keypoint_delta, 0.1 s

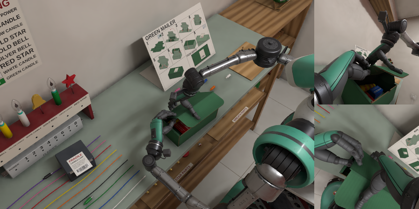R 115 1018 798, 28 91 -32, -61 42 67, 96, tips 14 -37 106, 22 129 107, 4 130 108, -12 131 104, -30 123 86. L 67 999 773, 71 20 68, 45 61 -65, 0, tips 13 -41 124, 20 -55 124, 5 -57 122, -12 -59 120, -27 -57 109. Base. Camera 1142, 0 76 64, 100 0 0

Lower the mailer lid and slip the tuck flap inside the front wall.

R502504499496505504494499506t499501501i500500500m500500500r500500500l499502498 L500499500499500500499500500t506470484i499510496m500507496r501506497l500499500
